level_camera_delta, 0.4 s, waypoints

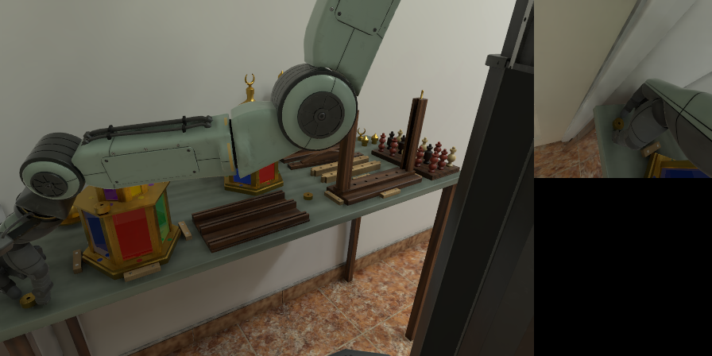R -399 399 399, 0 100 0, -98 0 21, 20, tips 19 29 149, 20 83 150, 8 52 90, -13 49 79. Base. Camera 423, 0 43 90, 100 1 0

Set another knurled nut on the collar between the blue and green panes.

R500506500500500500499t500502500i500499500m500500499r500500500 B500500500
